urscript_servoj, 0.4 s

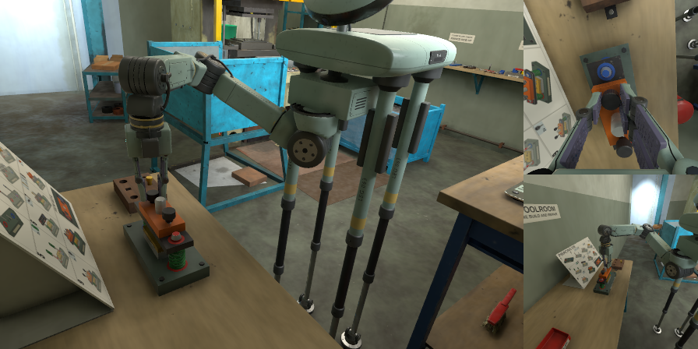R joints 68 115 -77 103 -63 96 154, 677 -84 141, 0 0 -100, -91 42 0, 25. Torso joints 615. Base. Camera 1000 522 523, -67 -60 -44, -69 72 7
servoj([1.1817, 2.0094, -1.3477, 1.7911, -1.0928, 1.6707, 2.6854])
rq_move(201)
set_torso([0.615])
set_base([0.000, 0.000, 0.0000])

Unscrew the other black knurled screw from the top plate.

servoj([1.1776, 1.9930, -1.3362, 1.7907, -1.1050, 1.6857, 2.5802])
rq_move(213)
set_base([0.000, 0.000, -0.0001])
